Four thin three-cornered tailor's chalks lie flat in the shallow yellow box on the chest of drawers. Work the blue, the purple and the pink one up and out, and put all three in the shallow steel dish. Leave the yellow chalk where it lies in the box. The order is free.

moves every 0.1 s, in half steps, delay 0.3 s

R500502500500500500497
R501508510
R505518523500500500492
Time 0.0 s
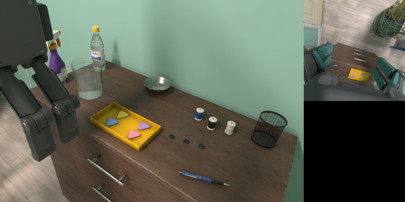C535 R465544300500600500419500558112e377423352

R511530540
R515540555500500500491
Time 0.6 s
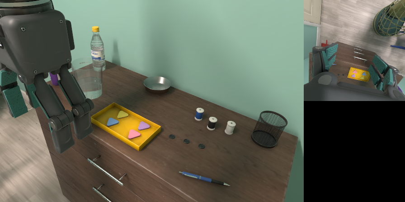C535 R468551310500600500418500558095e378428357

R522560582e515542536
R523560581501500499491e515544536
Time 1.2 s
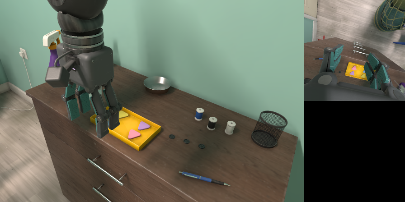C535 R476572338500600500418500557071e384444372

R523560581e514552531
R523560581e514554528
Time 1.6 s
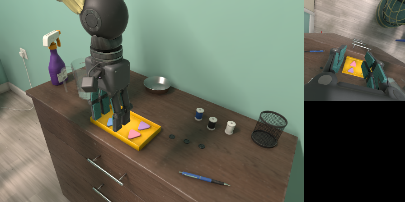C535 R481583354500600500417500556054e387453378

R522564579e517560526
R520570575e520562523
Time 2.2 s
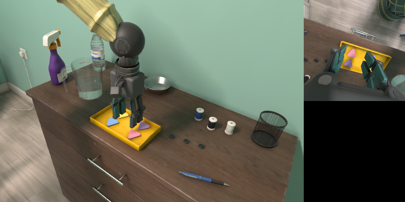C535 R488604380500600500417500556054e391473387

R500530500
R500514500501500499500
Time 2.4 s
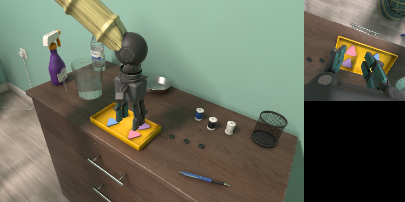C535 R489613384499600499417500555054e394482390

hold
hold
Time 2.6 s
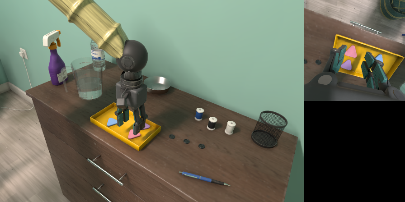C535 R489617384499600499417500555054e396484390

R499502499
R506514492
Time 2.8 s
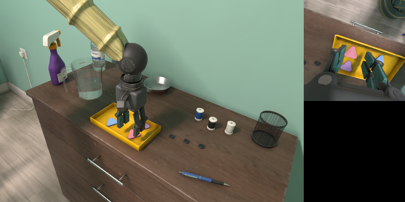C535 R489617384500600500417500555054e396485390

R511526486
R510532490500498500500
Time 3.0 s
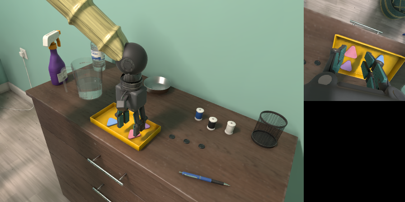C535 R489617384500600500417500555054e396484390

R503532497
R499526499e513510496
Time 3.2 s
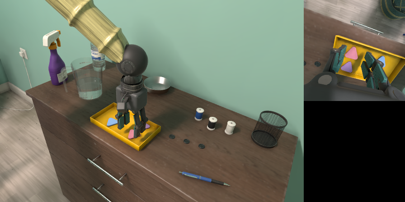C535 R491620383500600500417500555054e398486389

R499516499e510504496
R499512499
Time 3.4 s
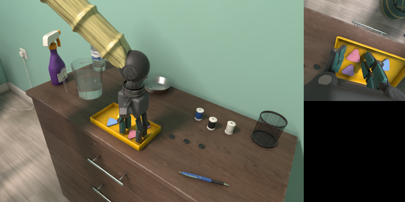C535 R491622383500600500416500555054e399487389

hold
hold
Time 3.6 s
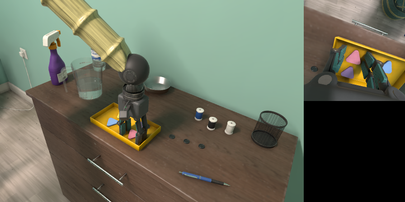C535 R491624383500600500416500555054e400489389

R499502499
R499496499500500500490
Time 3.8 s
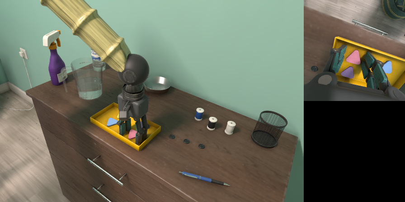C535 R491624383500600500416500555054e400488389

R500494500500500500485
hold
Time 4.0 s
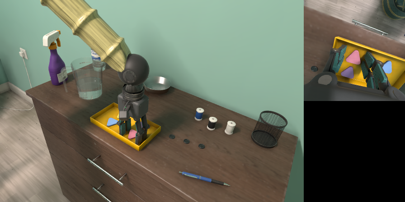C535 R491624383500600500416500555054e400488389

hold
R500500500
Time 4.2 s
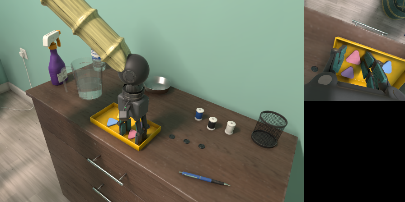C535 R491624382500600500416500555046e400488389

R500490500
R499476499
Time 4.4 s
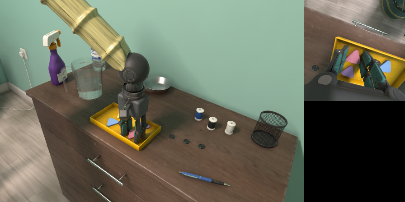C535 R491623382500600500416500555042e400488389

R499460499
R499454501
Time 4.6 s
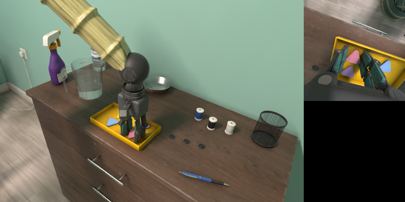C535 R491623382500600500416500555042e400488389

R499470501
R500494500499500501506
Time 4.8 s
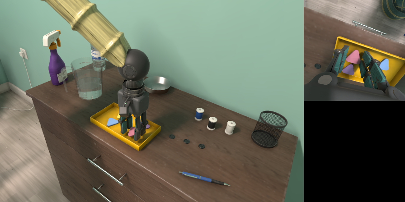C535 R491619382500600500416500555043e399486389

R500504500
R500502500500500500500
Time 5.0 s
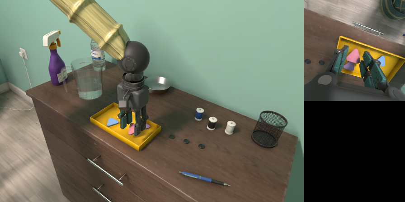C535 R491614382500600500416500555043e396482389

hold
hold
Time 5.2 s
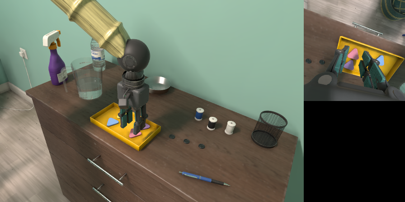C535 R491614382500600500416500555039e396483389

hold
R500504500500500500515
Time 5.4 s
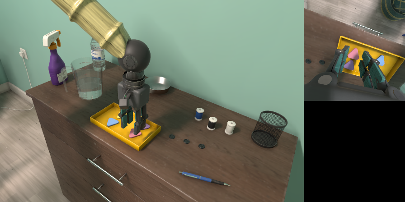C535 R491614382500600500416500555039e396483389

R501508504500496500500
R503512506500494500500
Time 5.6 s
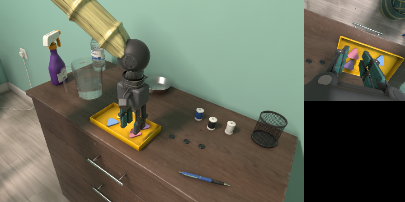C535 R491614382500600500416500555039e396483389

R501510504
hold
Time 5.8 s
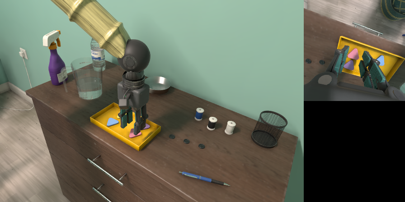C535 R491614383500600500416500554053e397483389

hold
hold
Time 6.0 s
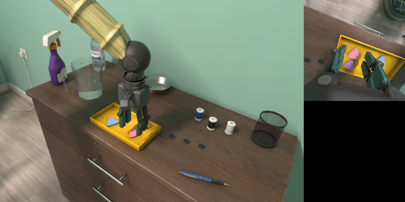C535 R492615383500600500415500552054e397484389

hold
hold
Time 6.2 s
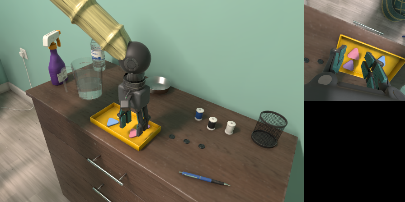C535 R492616383500600500415500552054e397484389

hold
hold
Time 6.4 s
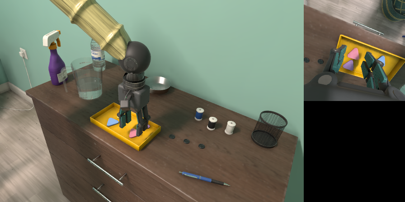C535 R492615383500600500415500552054e397484389

R500516500
R500530500
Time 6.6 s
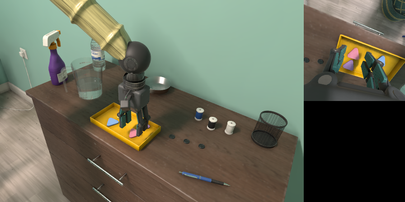C535 R492616383500600500415500552054e397484389

R500536500500502500500
R500530500
